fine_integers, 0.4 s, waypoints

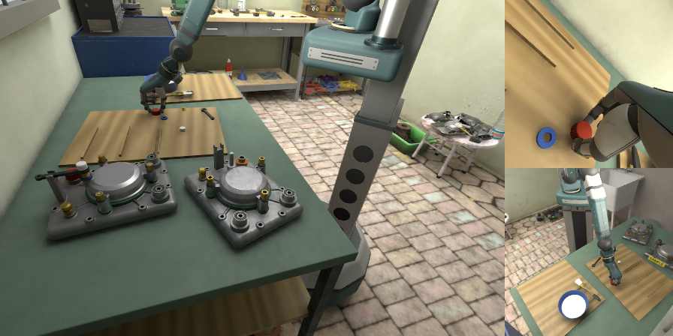R 610 322 827, 5 -7 -100, 81 58 0, 13, tips 15 27 124, 15 67 125, 6 44 74. Base. Camera -133 946 1251, 38 -71 -59, -86 -50 6
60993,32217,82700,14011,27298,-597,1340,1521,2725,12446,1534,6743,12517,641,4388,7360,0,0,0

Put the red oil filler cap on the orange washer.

61011,32242,84331,14020,27280,-611,0,1621,4288,11971,1757,5182,12106,646,4395,6842,-14,1,-1
